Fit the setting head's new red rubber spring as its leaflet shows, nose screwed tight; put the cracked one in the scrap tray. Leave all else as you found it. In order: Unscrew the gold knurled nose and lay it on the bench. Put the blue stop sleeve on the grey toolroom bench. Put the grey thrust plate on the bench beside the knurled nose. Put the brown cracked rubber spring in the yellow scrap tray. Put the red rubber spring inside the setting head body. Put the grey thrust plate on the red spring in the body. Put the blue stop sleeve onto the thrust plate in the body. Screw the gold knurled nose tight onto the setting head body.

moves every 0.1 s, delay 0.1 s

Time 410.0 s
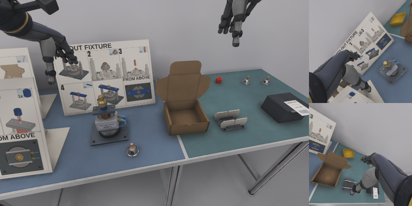C540 R550527360500600500506500600096t515488623i521606624m504606625r487607622l472604602e601521291 L433547347500600500494500400096t515512623i521394624m504394625r487393622l472396602e376541284

hold
R500497500 L500497500
R500490500e500491500 L500490500e500491500
R500482500e500482500 L500482500e500482500
R500477499e500478500 L500477499e500478500
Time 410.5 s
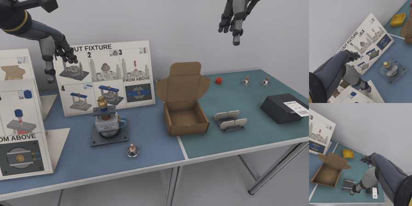C540 R550527360500600500506500600096t515488623i521606624m504606625r487607622l472604602e601521291 L433547347500600500494500400096t515512623i521394624m504394625r487393622l472396602e376541284

R500477499e500478500 L500477499e500478500
R500481500e501480500 L500481500e499479499
R500489500e502486500 L500489500e499486499
hold
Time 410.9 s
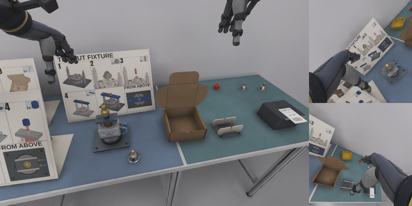C540 R550527360500600500506500600096t515488623i521606624m504606625r487607622l472604602e601522292 L433547347500600500494500400096t515512623i521394624m504394625r487393622l472396602e376542284

hold
hold
hold
hold
B500500502
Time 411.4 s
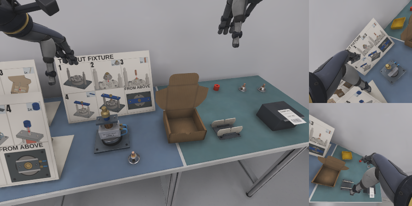C540 R550528360500600500506500600096t515488623i521606624m504606625r487607622l472604602e601521291 L433548347500600500494500400096t515512623i521394624m504394625r487393622l472396602e376542284

B502500511
B505500524
R498500501 L498500501 B507500538
L497501501 B509500550
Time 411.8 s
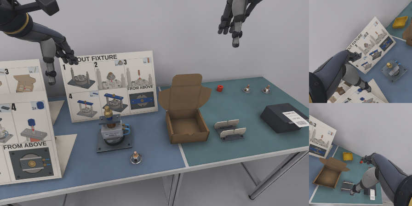C540 R550528360500600500506500600096t515488623i521606624m504606625r487607622l472604602e601521292 L433547347500600500494500400096t515512623i521394624m504394625r487393622l472396602e375542284

R497500501 B510501559
L498500499 B512501566
R499499500 B513501571
R499499500 B514501574
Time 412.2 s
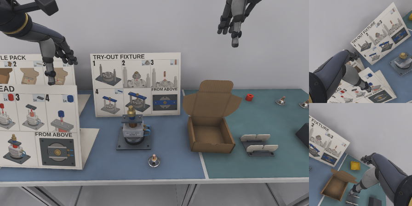C540 R549528360500600500506500600096t515488623i521606624m504606625r487607622l472604602e601521292 L433548347500600500494500400096t515512623i521394624m504394625r487393622l472396602e375542283

R499500500 B513501574
B513501572
B512501567
B511501560
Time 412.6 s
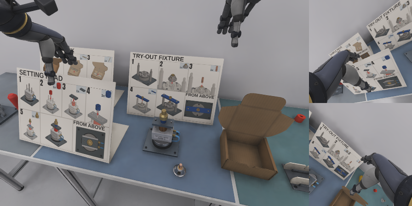C540 R549528360500600500506500600096t515488623i521606624m504606625r487607622l472604602e601521291 L433548347500600500494500400096t515512623i521394624m504394625r487393622l472396602e375542283

B509501550
R502500499 B507500539
B505500526
L502499499 B503500514
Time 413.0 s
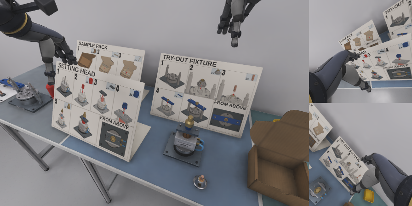C540 R549528360500600500506500600096t515488623i521606624m504606625r487607622l472604602e601521291 L433548347500600500494500400096t515512623i521394624m504394625r487393622l472396602e376542283

R503499499 L503499500
hold
hold
hold
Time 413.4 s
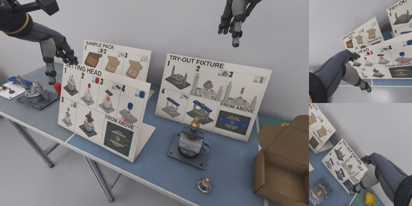C540 R550528360500600500506500600096t515488623i521606624m504606625r487607622l472604602e601521291 L433548347500600500494500400096t515512623i521394624m504394625r487393622l472396602e376542284

hold
hold
Lr500503501
Li501500500m501500500r500525500l501510505
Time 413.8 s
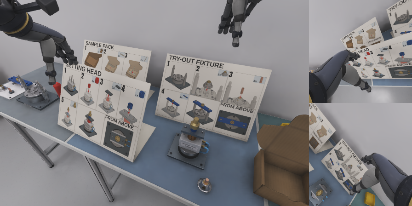C540 R550528360500600500506500600096t515488623i521606624m504606625r487607622l472604602e601521291 L433548347500600500494500400096t515512623i521394624m504394625r487393622l472396602e376542284

Li502500500m502500500r501555484l504540505
Lr502560458l507562484
Li502500500r502540446l506553458
Ll503527456
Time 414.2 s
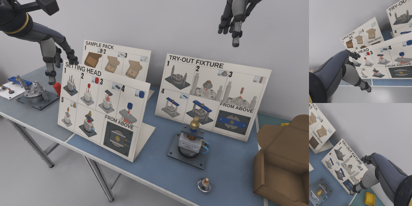C540 R550528360500600500506500600096t515488623i521606624m504606625r487607622l472604602e601521291 L433547347500600500494500400096t515512623i523395624m506394625r488446606l476435607e376542284

Ll501505474
Lr500500495l500499490
L501500500500501500500t500495501i500508501m500505500l500499495
L506502499500503500500t500488501i500515501m500512500
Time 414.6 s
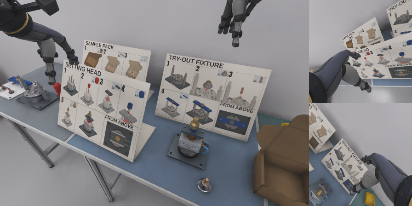C540 R550528360500600500506500600096t515488623i521606624m504606625r487607622l472604602e601521291 L433547347500600500494500400096t515512623i524395624m506394625r490460567l479462563e376542284

L514504498500506500500i500514501m500512500
L523506497500511500500t500487500i500511500m500512500l501500499
L529507497500515500500t500487500i500511500m500512500
L534508496500517500500t500486500i500511500m500512500
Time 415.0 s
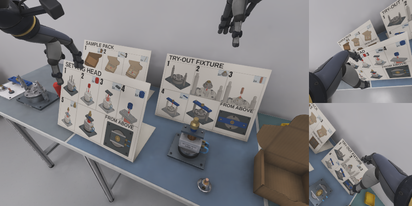C540 R550528360500600500506500600096t515488623i521606624m504606625r487607622l472604602e601521292 L439549347500600500485500401076t515500624i524410626m506407625r490460566l478461560e377542286

L536509496500518500500t500487500i500511500m500512500
L537510496500518499500t500489500i500505500m500512500
L537510496500518499500t500497500i500505500m500505500
L537510495500518500500t500498500m500504500e513501514
